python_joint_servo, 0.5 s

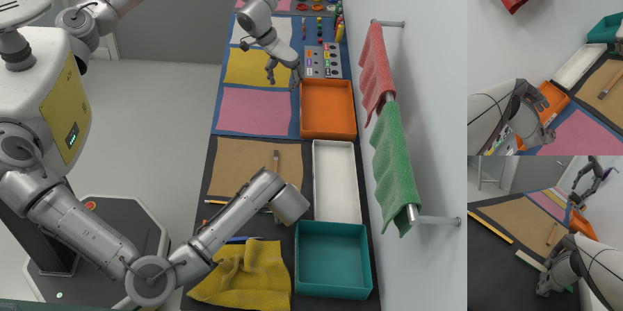R joints 55 38 -45 87 88 -73 -40, 680 -105 3, 0 0 -100, 5 100 0, 1, tips 18 39 122, 19 65 123, 7 47 74, -11 44 65. L joints 81 74 -77 93 -96 51 -155, 679 271 153, 0 0 -100, -96 28 0, 44, tips 14 -20 134, 25 -81 135, 6 -81 135, -11 -82 131. Torso joints 594. Base. Camera 608 -766 1036, -5 64 -77, 100 7 0
right.servo_j([0.959, 0.661, -0.779, 1.518, 1.532, -1.267, -0.701])
right.gripper.move(0.001)
right.move_thumb(0.018, 0.039, 0.122)
right.move_index(0.019, 0.065, 0.123)
right.move_middle(0.007, 0.047, 0.074)
right.move_ring(-0.011, 0.044, 0.065)
left.servo_j([1.412, 1.289, -1.350, 1.621, -1.675, 0.886, -2.699])
left.gripper.move(0.044)
left.move_thumb(0.014, -0.020, 0.134)
left.move_index(0.025, -0.081, 0.135)
left.move_middle(0.006, -0.081, 0.135)
left.move_ring(-0.011, -0.082, 0.131)
torso.move(0.594)
base.move(0.000, 0.000, 0.000)

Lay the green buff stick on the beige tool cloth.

right.servo_j([0.967, 0.668, -0.774, 1.530, 1.537, -1.277, -0.699])
right.gripper.move(0.000)
right.move_thumb(0.018, 0.044, 0.121)
right.move_index(0.019, 0.060, 0.121)
right.move_middle(0.007, 0.048, 0.070)
right.move_ring(-0.011, 0.045, 0.062)
left.gripper.move(0.045)
left.move_ring(-0.011, -0.081, 0.131)
